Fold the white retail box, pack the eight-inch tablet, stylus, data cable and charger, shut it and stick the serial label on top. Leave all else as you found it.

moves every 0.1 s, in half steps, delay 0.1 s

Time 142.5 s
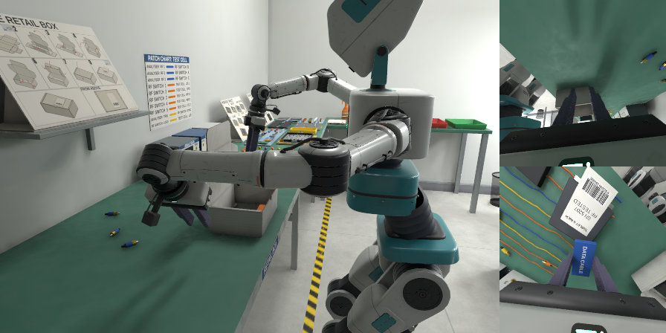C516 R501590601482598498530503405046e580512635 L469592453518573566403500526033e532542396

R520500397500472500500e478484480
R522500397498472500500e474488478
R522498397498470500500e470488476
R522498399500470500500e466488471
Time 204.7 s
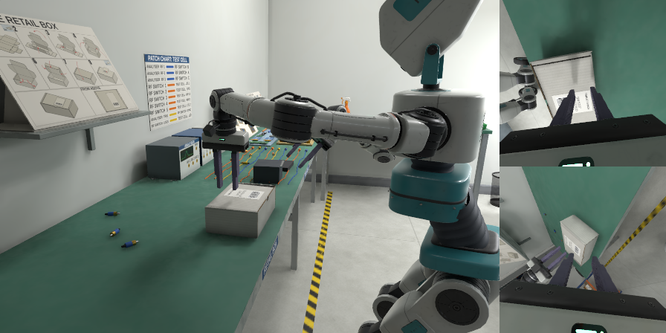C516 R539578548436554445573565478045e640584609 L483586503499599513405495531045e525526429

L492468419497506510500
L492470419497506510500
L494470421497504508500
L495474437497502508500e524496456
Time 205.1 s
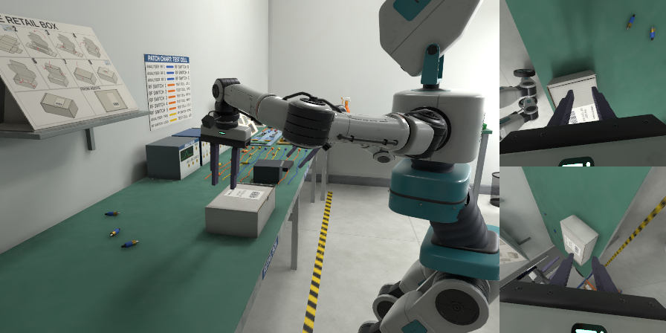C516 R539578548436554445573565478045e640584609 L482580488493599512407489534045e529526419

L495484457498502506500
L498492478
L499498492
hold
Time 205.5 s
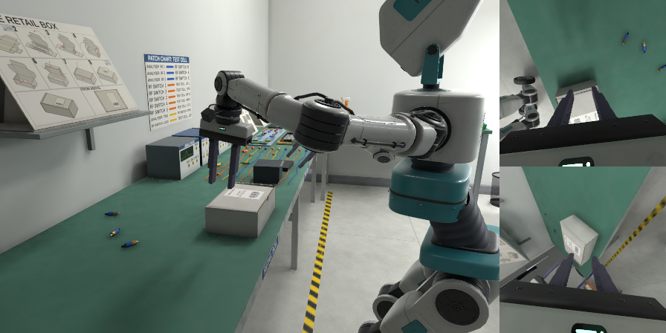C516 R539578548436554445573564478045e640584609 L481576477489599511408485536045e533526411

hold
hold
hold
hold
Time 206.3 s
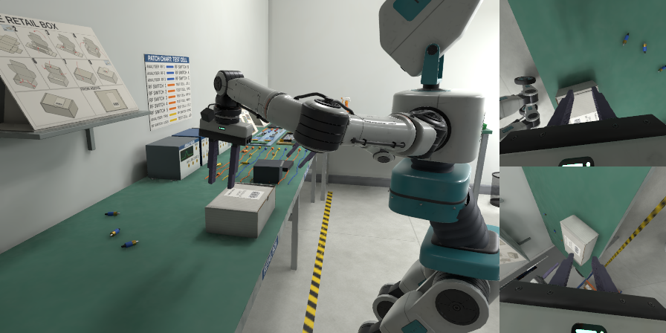C516 R539578548436554446573565478045e640584609 L481576477489599510408486536045e533526412

done
